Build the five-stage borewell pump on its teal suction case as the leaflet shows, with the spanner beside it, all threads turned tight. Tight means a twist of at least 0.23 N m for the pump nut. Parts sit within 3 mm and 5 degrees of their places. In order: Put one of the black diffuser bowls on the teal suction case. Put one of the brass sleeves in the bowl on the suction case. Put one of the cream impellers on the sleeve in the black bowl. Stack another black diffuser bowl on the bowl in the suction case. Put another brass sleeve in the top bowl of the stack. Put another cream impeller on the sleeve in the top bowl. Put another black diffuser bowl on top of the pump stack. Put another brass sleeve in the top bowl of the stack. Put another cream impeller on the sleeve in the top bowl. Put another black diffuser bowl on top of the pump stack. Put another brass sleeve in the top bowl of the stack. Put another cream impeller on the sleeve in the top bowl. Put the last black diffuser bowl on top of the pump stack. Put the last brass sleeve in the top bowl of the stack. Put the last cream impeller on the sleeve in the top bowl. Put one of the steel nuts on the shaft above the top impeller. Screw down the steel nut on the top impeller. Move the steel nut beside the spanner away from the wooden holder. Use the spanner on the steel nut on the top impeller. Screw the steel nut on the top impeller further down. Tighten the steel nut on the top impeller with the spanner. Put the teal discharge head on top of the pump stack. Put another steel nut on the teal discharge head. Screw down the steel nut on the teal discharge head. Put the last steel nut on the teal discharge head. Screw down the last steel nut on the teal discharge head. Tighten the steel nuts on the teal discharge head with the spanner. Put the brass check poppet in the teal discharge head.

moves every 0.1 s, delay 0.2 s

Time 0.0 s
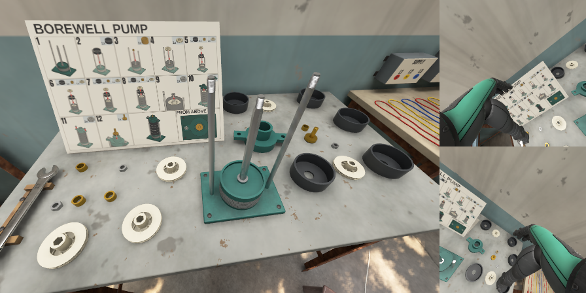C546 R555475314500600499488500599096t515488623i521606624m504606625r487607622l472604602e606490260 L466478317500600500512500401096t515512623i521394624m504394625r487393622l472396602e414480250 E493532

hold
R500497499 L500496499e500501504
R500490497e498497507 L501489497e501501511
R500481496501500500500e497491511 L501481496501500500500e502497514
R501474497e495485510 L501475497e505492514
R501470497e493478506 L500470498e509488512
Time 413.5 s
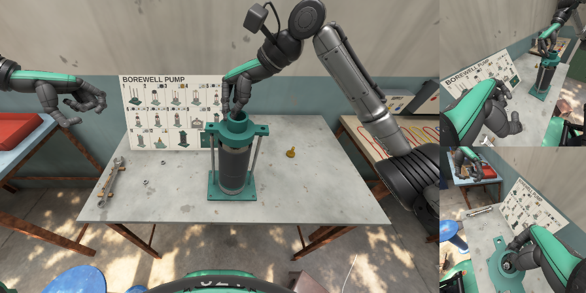C547 R508563331482591463436517575000t514540623i524550625m506554625r490543556l478542551e588563289 L428560326545584469443501418017t517476606i517431608m506456574r490460566l478461559e376548244 E500545

R499503499
R500505500
R500497500
hold
hold
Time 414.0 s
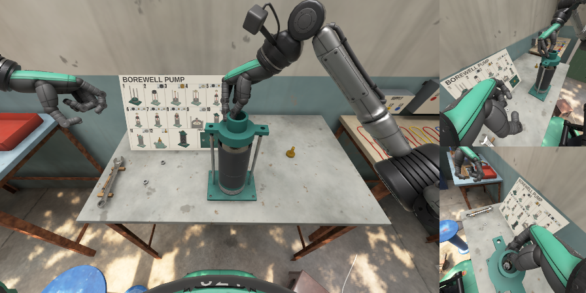C547 R508565331482591463436518575000t514541623i524550625m506554625r490543556l478542551e588564289 L428560326545584469443501418017t517476606i517431608m506456574r490460566l478461559e376548244 E500545

hold
hold
hold
R500492500500500499500
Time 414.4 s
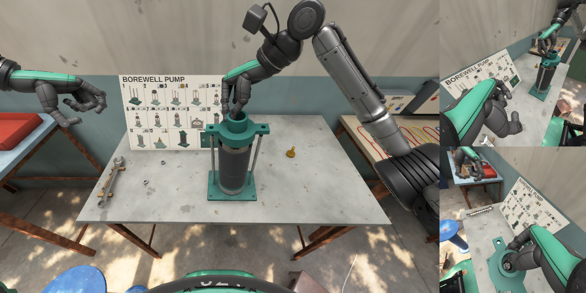C547 R508564331482591463436517575000t514541623i524550625m506555625r490543556l478542551e588563289 L428560326545584469443501418017t517476606i517431608m506456574r490460566l478461559e376548244 E500545

R500487501
R500487503
R500491504t516550458i490471481
R500494503
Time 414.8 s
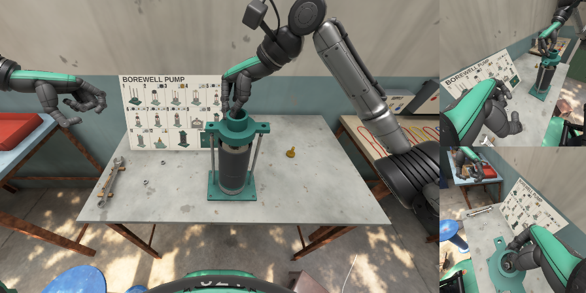C547 R508561331482591463436518575000t515540623i524550626m506554625r490543556l478542551e588562290 L428560326545584469443501418017t517476606i517431608m506456574r490460566l478461559e376548244 E500545

R500496502
R500497502
hold
hold
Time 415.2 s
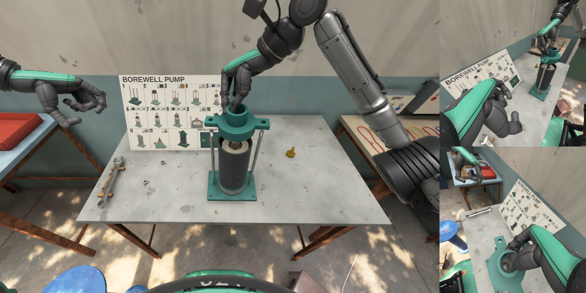C547 R508560333482591463436518575000t515540623i524550625m506554624r490543556l478542551e587561291 L428560326545584469443501418017t517476606i517431608m506456574r490460566l478461559e376548244 E500545

hold
R501500498500496502500
R501502496501493503500
R502503496501492503500
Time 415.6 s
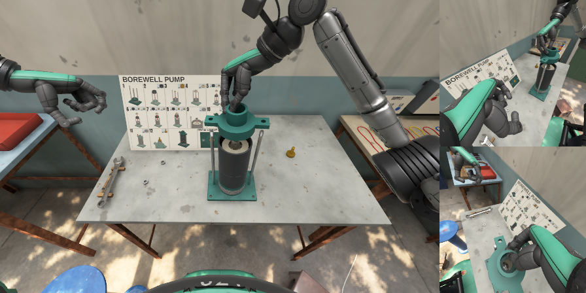C547 R508560333482591463436518575000t515540623i524550625m506554624r490543556l478542551e587561291 L428561326545584469443501418017t517476606i517431608m506456574r490460566l478461559e376548244 E500545

R501501497500493502500
R501500498500495501500
hold
R501498499500499500500
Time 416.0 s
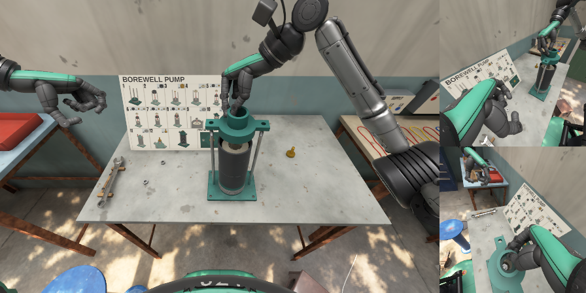C547 R508561332482591463428514568000t515540623i524550625m506554624r490543556l478542551e587563290 L428560326545584469443501418017t517476606i517431608m506456574r490460566l478461559e376548244 E500545

hold
hold
hold
R500499499
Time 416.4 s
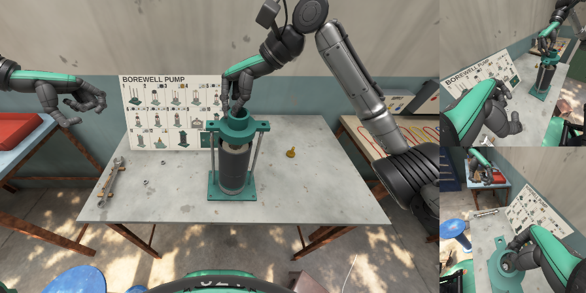C547 R508562332482591462426513566000t515540623i524550625m506554624r490543556l478542551e588563289 L428560326545584469443501418017t517476606i517431608m506456574r490460566l478461559e376548244 E500545

R499501498
R499502497
R500502498
R501503499
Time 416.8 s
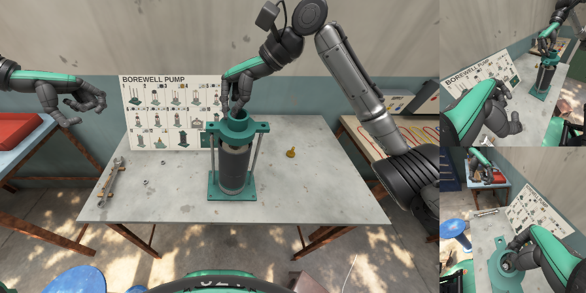C547 R508563331482591462426513566000t515540623i524550625m506554624r490543556l478542551e588564289 L428561326545584469443501418017t517476606i517431608m506456574r490460566l478461559e376548244 E500545

R500504500
R500503500
R500503500
R500503499
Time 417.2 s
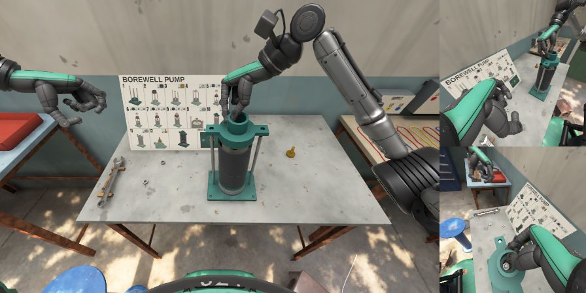C547 R508565331482591462426513566000t515540623i524550625m506554624r490543556l478542551e588565288 L428560326545584469443501418017t517476606i517431608m506456574r490460566l478461559e376548244 E500545

R500503499
R500503499
R501503500
R500503500
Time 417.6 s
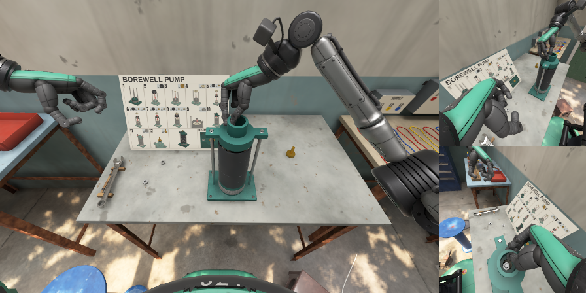C547 R508567331482591463426513566000t515540623i524550625m506554624r490543556l478542551e588566287 L428560326545584469443501418017t517476606i517431608m506456574r490460566l478461559e376548244 E500545

R500503500
R500503499
R501503499
R500503499
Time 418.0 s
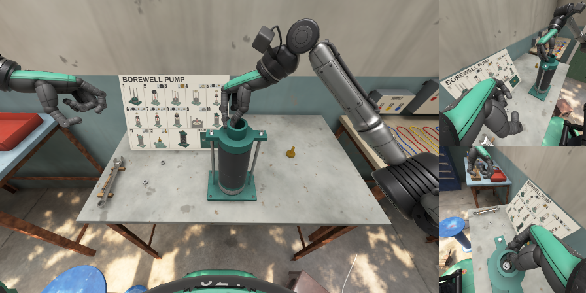C547 R508569331482591462426513566000t515540623i524550625m506554624r490543556l478542551e589567287 L428560326545584469443501418017t517476606i517431608m506456574r490460566l478461559e376548244 E500545

R500497500t514550459i490470481m498474481
R500497500
hold
hold
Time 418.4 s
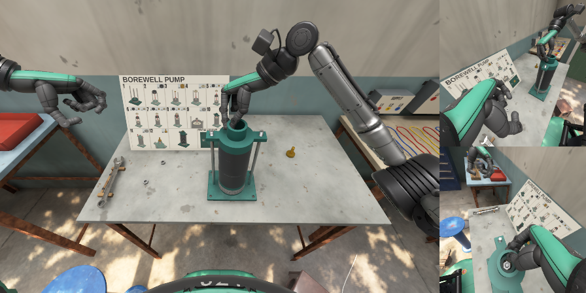C547 R508570331482591462426513566000t515540623i524550625m506554624r490543556l478542551e589567287 L428561326545584469443501418017t517476606i517431608m506456574r490460566l478461559e376548244 E500545

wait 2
R501498500
R501499500
R500500500
R499500499
R500500498
hold
R501501499
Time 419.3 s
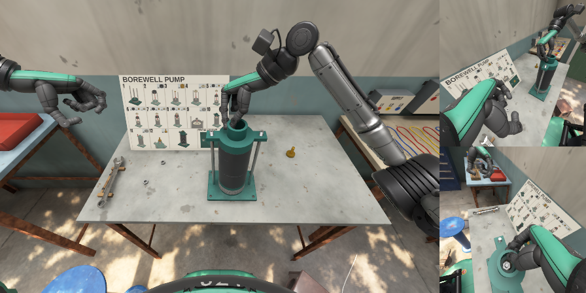C547 R508570331482591463426513566000t515540623i524550625m506554624r490543556l478542551e589567287 L428560326545584469443501418017t517476606i517431608m506456574r490460566l478461559e376548244 E500545

R501501500
hold
R500501500
hold
hold
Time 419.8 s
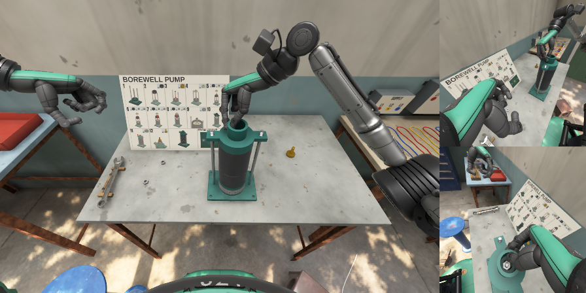C547 R508570331482591463426513566000t515540623i524550625m506554624r490543556l478542551e589567287 L428560326545584469443501418017t517476606i517431608m506456574r490460566l478461559e376548244 E500545

hold
R500503499
R500504499
R500498500
hold
R500498500
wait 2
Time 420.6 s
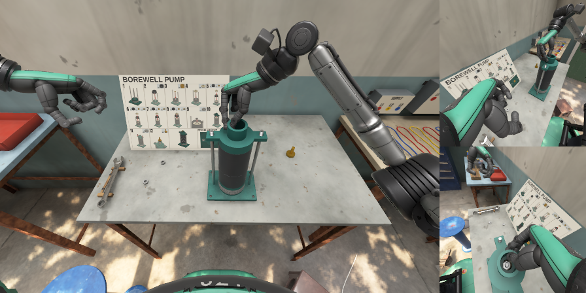C547 R508570331482591462426513566000t515540623i524550625m506554624r490543556l478542551e589567287 L428561326545584469443501418017t517476606i517431608m506456574r490460566l478461559e376548244 E500545

hold
R500499500
R499500500
R500500499
R500501498
R501501499
hold
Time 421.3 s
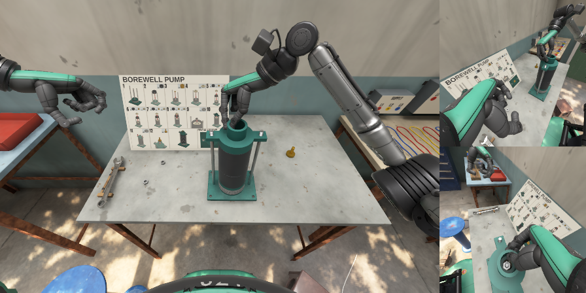C547 R508570331482591463426513566000t515540623i524550625m506554624r490543556l478542551e589567286 L428560326545584469443501418017t517476606i517431608m506456574r490460566l478461559e376548244 E500545

R501501500
R500502500
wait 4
R501503499
R501505499
R501507499
R500498500
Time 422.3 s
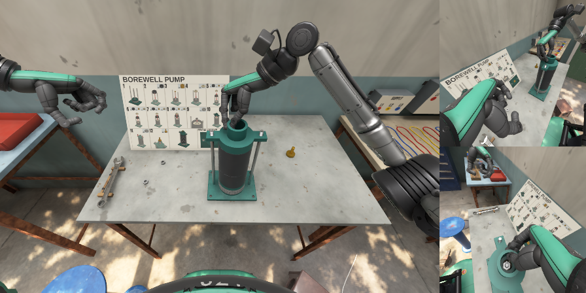C547 R508570331482591463426513566000t515540623i524550625m506554624r490543556l478542551e589567286 L428560326545584469443501418017t517476606i517431608m506456574r490460566l478461559e376548244 E500545

hold
hold
R500498500500500500500
hold
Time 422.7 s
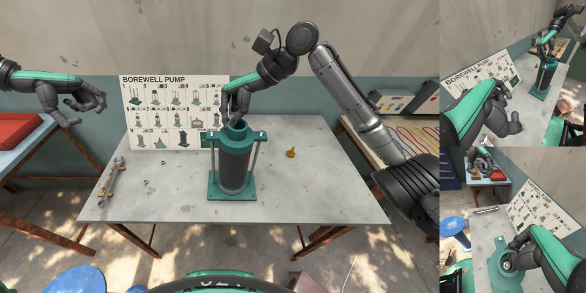C547 R508570331482591462426513566000t515540623i524550625m506554624r490543556l478542551e589567287 L428561326545584469443501418017t517476606i517431608m506456574r490460566l478461559e376548244 E500545

hold
R500499500
R499500500i490469480m498474482
R500500499
R500501499
R501501499
R501501500
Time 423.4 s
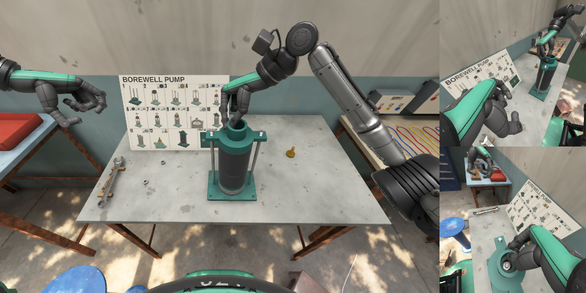C547 R508570331482591463426513566000t515540623i524550625m506554624r490543556l478542551e589567287 L428560326545584469443501418017t517476606i517431608m506456574r490460566l478461559e376548244 E500545

hold
R500502500
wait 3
R500503500
R501504499
R501505499
R500498501
hold
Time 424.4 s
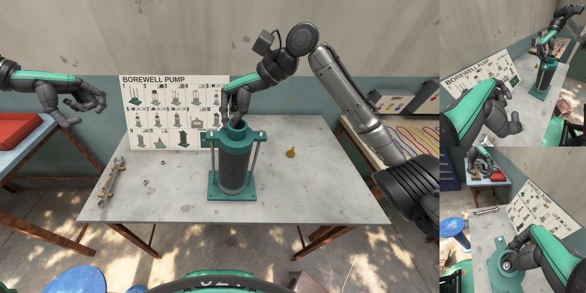C547 R508570331482591463426512566000t515540623i524550625m506554624r490543556l478542551e589568286 L428560326545584469443501418017t517476606i517431608m506456574r490460566l478461559e376548244 E500545

hold
hold
hold
hold
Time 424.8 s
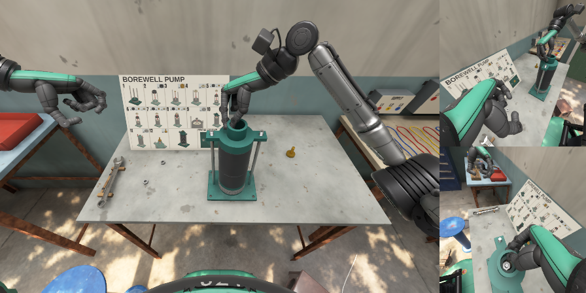C547 R508570331482591462426513566000t515540623i524550625m506554624r490543556l478542551e589567287 L428560326545584469443501418017t517476606i517431608m506456574r490460566l478461559e376548244 E500545

R500499499
R500502499500500500500t512543472i492476486m499480488
Rt504516494i497491497m500493497
Rt500499500i500501500m500501500
Rt500499500i500501500m500501500
Rt501499499i500502499m500501499
Rt501499500i501505501m500502500
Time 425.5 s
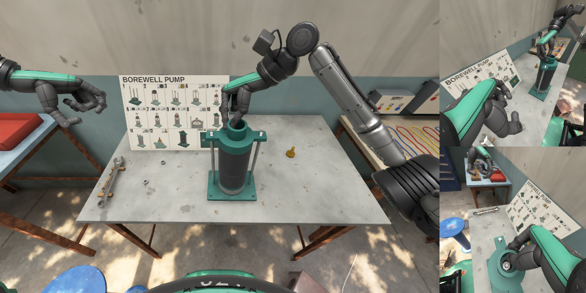C547 R508570331482591463426512566000t514539624i524551626m506555625r490543556l478542551e589568287 L428560326545584469443501418017t517476606i517431608m506456574r490460566l478461559e376548244 E500545

Rt501496500i501511501m500506500r500499502l500499501
Rt501491501i500517498m500510501r500497503
Ri499514498m500507501r500498506l501498505
Rt500496500i499506499r500499504l501499504
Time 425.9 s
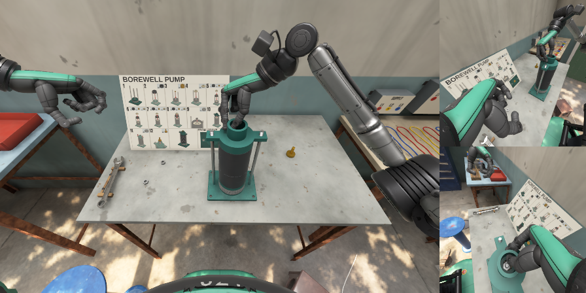C547 R508570331482591462426513566009t515534624i525557627m506559624r490542557l478541551e589568286 L428560326545584469443501418017t517476606i517431608m506456574r490460566l478461559e376548244 E500545

Ri500499501m500503501r500500503l501498503
Rr500501504l500500504
Rm501504501l500500504
Rr500500502
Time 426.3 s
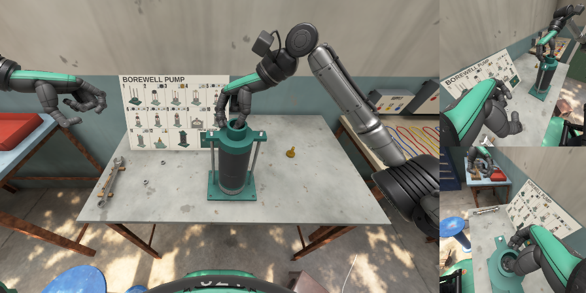C547 R508570331482591462426513566021t515529624i524566625m506563625r490540562l479539556e589568286 L428560326545584469443501418017t517476606i517431608m506456574r490460566l478461559e376548244 E500545

Rr500500502
R499499500m500503501 L500501499
R499491500r500500501 L499508494501500502500t500498500i500503499m500500499l501500500
R501482500m500502501 L498516489502499503500t500499500i500501500m499500500e495490481
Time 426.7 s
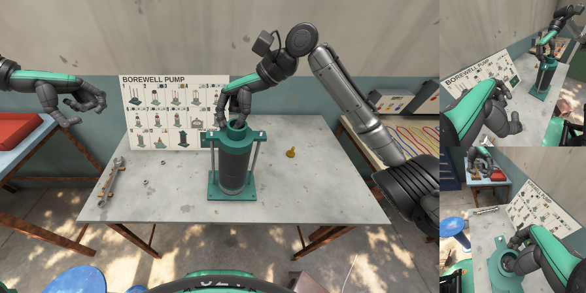C547 R508570331482591462426513566021t515529624i524565626m507565625r490541566l478539560e589568286 L428560326545584469443501418017t517476606i517431608m506456574r490460566l478461559e376548244 E500545

R507477499m500499500 L499523485504499505500m500500501e498505478
R512479499500501501500m500498500 L500527484504499506500m500500501e504529481
R516480500500502502500 L500529483504499507500e509541483
R526477501500503503500 L502536484505499508500e511539479
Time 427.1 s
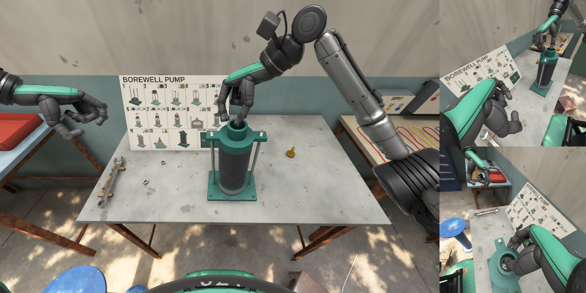C547 R510564331482591462426513566022t515529624i524565626m507567626r490541566l479539560e589565288 L428568322541587473443501418016t517475606i517432608m506457575r490460566l479461559e375547238 E500545

R539471502500503503500 L504546485506499509500
R550472500500504504500 L509552493506498510500
R555477497500505504500 L514553505506498510500
R557487495500505503500 L515552515506499509500
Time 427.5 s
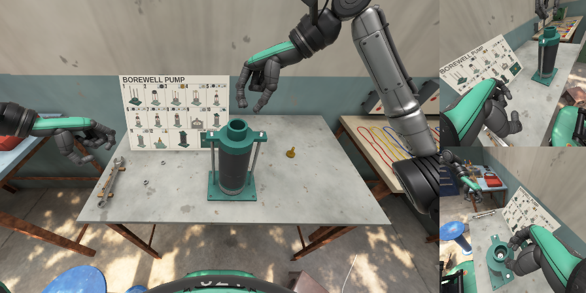C547 R524552332476590464429509570021t515529624i524565626m507565626r490541566l479539560e597561285 L429587316529594482446501416016t517475606i517432608m506457575r490460566l479461559e380565227 E500545

R558497494501505502500 L512552519505499508500
R558505493501505502500 L508554518506498509500
R558508491501505503500 L505555516507498511500
R558508490499505505500 L503553513508498512500
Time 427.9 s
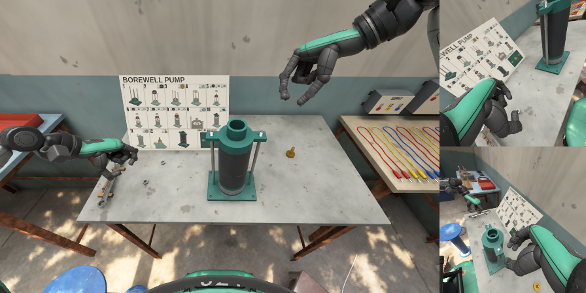C547 R545549330470589467434505575021t515529624i524565626m507565626r490541566l479539560e606561277 L433606322519597488447500415016t517475606i517432608m506457575r490460566l479461559e381566229 E500545

R556508491498506507500 L502550512507498511500
R546507493497505507500 L501540509506498508500
R534506495498504506500 L500528507504499505500
R519503497 L499516504503499503500
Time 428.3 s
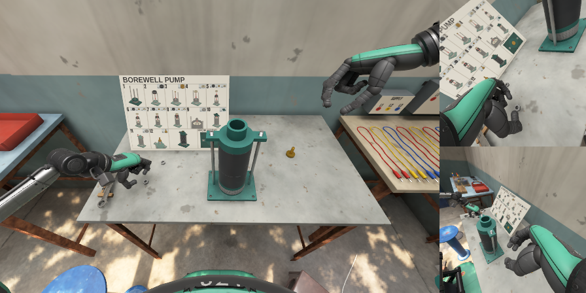C547 R567553327460586469440501580021t515529624i524565626m507565626r490541566l479539560e617562261 L433627328505600497449500414016t517475606i517432608m506457575r490460566l479461559e385573232 E500545

R507501499499501501500 L499509502501499502500
L500504501
L500502501500500501500
hold
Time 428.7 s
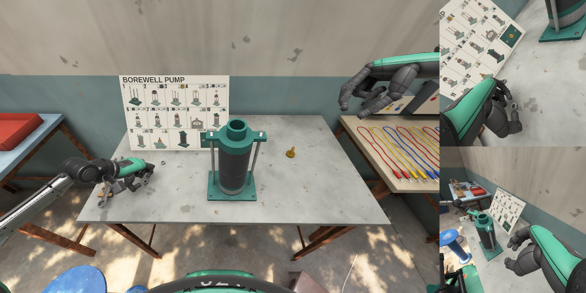C547 R574554325455584469442499582021t515529624i524565626m507565626r490541566l479539560e620563254 L433634329501600500450501413016t517475606i517432608m506457575r490460566l479461559e388577232 E500545

hold
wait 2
L499500500
R499500501
hold
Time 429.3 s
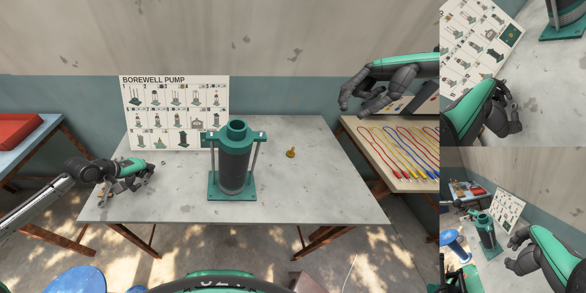C547 R574554325455584469442500582021t515529624i524565626m507565626r490541566l479539560e620563255 L433634330500600500450500413016t517475606i517432608m506457575r490460566l479461559e388577232 E500545

hold
hold
hold
L500502499500501500500
L500504499500502500500
